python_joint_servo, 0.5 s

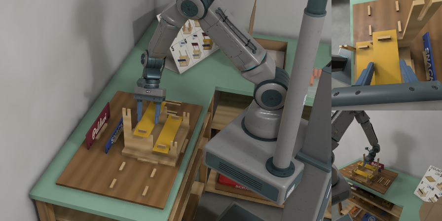R joints -27 39 -19 117 53 51 -144, 447 179 136, -23 41 -88, 92 38 -7, 57. Torso joints 562. Base. Camera -426 1151 1170, 50 -62 -61, -77 -63 1
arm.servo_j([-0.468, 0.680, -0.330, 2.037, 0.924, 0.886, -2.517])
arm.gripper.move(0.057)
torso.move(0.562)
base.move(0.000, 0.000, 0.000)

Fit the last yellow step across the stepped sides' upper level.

arm.servo_j([-0.464, 0.686, -0.326, 2.036, 0.929, 0.881, -2.523])
arm.gripper.move(0.072)
